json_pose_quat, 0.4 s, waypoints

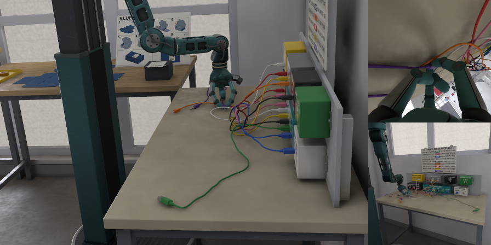R 398 100 9, 23 -60 -77, 27 -72 64, 21, tips 0 30 106, 12 7 149, -12 7 150. Base. Camera 868 -1564 554, -34 88 -33, 94 33 -7
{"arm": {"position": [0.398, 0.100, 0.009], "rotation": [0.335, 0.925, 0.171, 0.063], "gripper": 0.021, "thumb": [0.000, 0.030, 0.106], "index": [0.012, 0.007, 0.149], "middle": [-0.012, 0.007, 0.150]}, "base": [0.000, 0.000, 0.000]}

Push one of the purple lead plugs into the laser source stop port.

{"arm": {"position": [0.391, 0.118, 0.017], "rotation": [0.334, 0.924, 0.175, 0.064], "gripper": 0.007, "thumb": [0.000, 0.029, 0.105], "index": [-0.006, -0.003, 0.138], "middle": [0.006, -0.003, 0.138]}}
